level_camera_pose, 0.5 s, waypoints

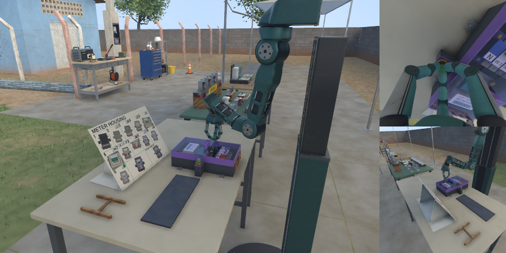R 136 555 1350, 0 100 0, -35 1 -94, 9, tips 0 -14 151, 11 6 151, -11 6 151. Base. Camera 646, 0 34 94, 100 0 0
R534639587500600500465501406009t500500500i500500500m500500500 B500500500

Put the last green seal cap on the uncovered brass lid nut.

R534639587500600500465500406003t500514493i484490490m516489490
